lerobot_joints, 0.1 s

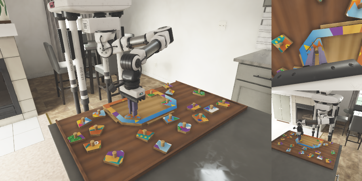R joints -40 102 96 111 80 81 14, 689 -118 963, 0 0 -100, -99 -11 0, 13. Torso joints 687. Base. Camera 1248 -471 1358, -76 51 -40, 57 82 -4
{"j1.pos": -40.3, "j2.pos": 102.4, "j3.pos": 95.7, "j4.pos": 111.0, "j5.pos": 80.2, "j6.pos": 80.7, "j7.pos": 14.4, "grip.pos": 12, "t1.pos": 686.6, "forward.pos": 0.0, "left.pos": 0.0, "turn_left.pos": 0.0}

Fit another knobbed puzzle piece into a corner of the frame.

{"j1.pos": -40.1, "j2.pos": 102.0, "j3.pos": 96.2, "j4.pos": 110.8, "j5.pos": 80.6, "j6.pos": 80.4, "j7.pos": 14.4, "grip.pos": 7, "t1.pos": 686.6, "forward.pos": -0.1, "left.pos": -0.2, "turn_left.pos": 0.0}
